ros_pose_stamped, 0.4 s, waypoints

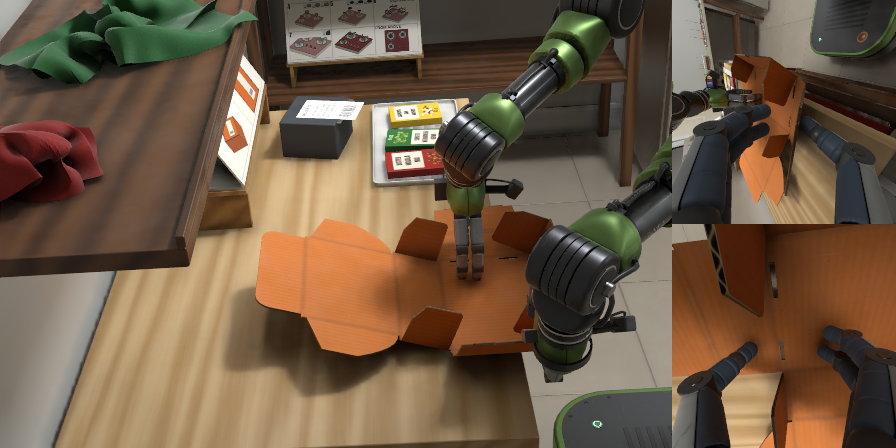R 420 72 19, 1 0 -100, -1 100 0, 69, tips 0 -38 145, 12 50 146, -12 45 146. L 348 385 104, 1 -81 -58, -1 58 -81, 31, tips 0 25 146, 12 -23 146, -12 -23 146. Base. Camera 525 1421 912, 6 -85 -52, -100 -2 -8
right_pose: {position: {x: 0.4198, y: 0.0719, z: 0.0188}, orientation: {x: -0.006, y: 1.000, z: 0.002, w: 0.003}}
right_gripper: {position: 0.0687}
right_thumb: {thumb_x: 0.0000, thumb_y: -0.0383, thumb_z: 0.1448}
right_index: {index_x: 0.0115, index_y: 0.0502, index_z: 0.1463}
right_middle: {middle_x: -0.0115, middle_y: 0.0447, middle_z: 0.1462}
left_pose: {position: {x: 0.3484, y: 0.3850, z: 0.1038}, orientation: {x: -0.006, y: 0.889, z: -0.457, w: 0.004}}
left_gripper: {position: 0.0309}
left_thumb: {thumb_x: 0.0000, thumb_y: 0.0252, thumb_z: 0.1458}
left_index: {index_x: 0.0115, index_y: -0.0226, index_z: 0.1464}
left_middle: {middle_x: -0.0115, middle_y: -0.0231, middle_z: 0.1465}
base: {forward: 0.0000, left: 0.0000, turn_left: 0.000}

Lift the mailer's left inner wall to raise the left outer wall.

right_pose: {position: {x: 0.4179, y: 0.0667, z: 0.0064}, orientation: {x: -0.004, y: 1.000, z: -0.004, w: 0.000}}
right_gripper: {position: 0.0775}
right_thumb: {thumb_x: 0.0000, thumb_y: -0.0471, thumb_z: 0.1458}
right_index: {index_x: 0.0115, index_y: 0.0469, index_z: 0.1471}
right_middle: {middle_x: -0.0115, middle_y: 0.0475, middle_z: 0.1471}
left_pose: {position: {x: 0.3686, y: 0.3090, z: 0.1457}, orientation: {x: -0.005, y: 0.887, z: -0.462, w: 0.003}}
left_gripper: {position: 0.0296}
left_thumb: {thumb_x: 0.0000, thumb_y: 0.0232, thumb_z: 0.1448}
left_index: {index_x: 0.0115, index_y: -0.0225, index_z: 0.1465}
left_middle: {middle_x: -0.0115, middle_y: -0.0235, middle_z: 0.1466}
base: {forward: 0.0000, left: -0.0002, turn_left: 0.000}
